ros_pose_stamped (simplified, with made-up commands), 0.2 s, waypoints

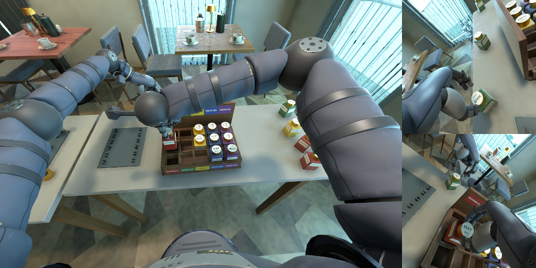R 482 83 149, 0 0 -100, 100 -7 0, 29, tips 15 24 124, 24 68 125, 6 68 125, -10 42 56, -22 42 51. L 711 173 116, 0 0 -100, -37 93 0, 42, tips 15 -18 124, 24 -75 125, 6 -75 125, -10 -40 66, -22 -39 59. Base. Head -5 51. Camera 127 -6 559, 63 -5 -78, -9 -100 0
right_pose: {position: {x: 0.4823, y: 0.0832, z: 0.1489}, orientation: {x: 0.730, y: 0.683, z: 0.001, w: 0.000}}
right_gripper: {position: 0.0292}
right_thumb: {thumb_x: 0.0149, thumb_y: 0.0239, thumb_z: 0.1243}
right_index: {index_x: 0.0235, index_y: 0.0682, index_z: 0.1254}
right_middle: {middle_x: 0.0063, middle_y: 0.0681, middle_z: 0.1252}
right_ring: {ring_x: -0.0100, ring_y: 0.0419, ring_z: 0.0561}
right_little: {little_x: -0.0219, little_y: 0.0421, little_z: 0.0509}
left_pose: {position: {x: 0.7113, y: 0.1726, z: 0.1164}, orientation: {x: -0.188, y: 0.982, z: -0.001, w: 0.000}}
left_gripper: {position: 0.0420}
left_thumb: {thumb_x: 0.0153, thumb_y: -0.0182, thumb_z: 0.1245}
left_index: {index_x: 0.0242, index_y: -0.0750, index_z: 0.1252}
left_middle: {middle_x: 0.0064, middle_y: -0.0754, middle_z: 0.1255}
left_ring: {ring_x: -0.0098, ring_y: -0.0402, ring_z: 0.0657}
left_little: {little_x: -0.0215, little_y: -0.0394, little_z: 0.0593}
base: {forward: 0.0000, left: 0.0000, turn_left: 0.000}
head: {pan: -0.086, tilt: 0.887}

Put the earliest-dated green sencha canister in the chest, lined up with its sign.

right_pose: {position: {x: 0.4825, y: 0.0833, z: 0.1458}, orientation: {x: 0.731, y: 0.683, z: 0.001, w: 0.000}}
right_gripper: {position: 0.0147}
right_thumb: {thumb_x: 0.0159, thumb_y: 0.0364, thumb_z: 0.1214}
right_index: {index_x: 0.0226, index_y: 0.0623, index_z: 0.1237}
right_middle: {middle_x: 0.0062, middle_y: 0.0622, middle_z: 0.1232}
right_ring: {ring_x: -0.0105, ring_y: 0.0414, ring_z: 0.0568}
right_little: {little_x: -0.0216, little_y: 0.0421, little_z: 0.0508}
left_pose: {position: {x: 0.7110, y: 0.1727, z: 0.1170}, orientation: {x: -0.187, y: 0.982, z: -0.002, w: 0.001}}
left_gripper: {position: 0.0419}
left_thumb: {thumb_x: 0.0154, thumb_y: -0.0179, thumb_z: 0.1245}
left_index: {index_x: 0.0241, index_y: -0.0750, index_z: 0.1252}
left_middle: {middle_x: 0.0063, middle_y: -0.0749, middle_z: 0.1254}
left_ring: {ring_x: -0.0098, ring_y: -0.0402, ring_z: 0.0659}
left_little: {little_x: -0.0208, little_y: -0.0389, little_z: 0.0594}
head: {pan: -0.084, tilt: 0.885}
